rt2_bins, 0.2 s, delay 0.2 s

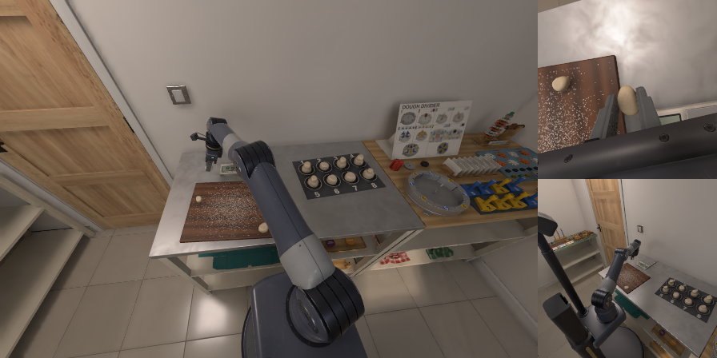R 684 319 101, -1 38 -92, 100 2 -1, 25. Base. Head -10 48. Camera 20 141 706, 66 -12 -74, -18 -98 0

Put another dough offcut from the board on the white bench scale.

0 143 110 128 128 127 100 199 128 128 128 128 128
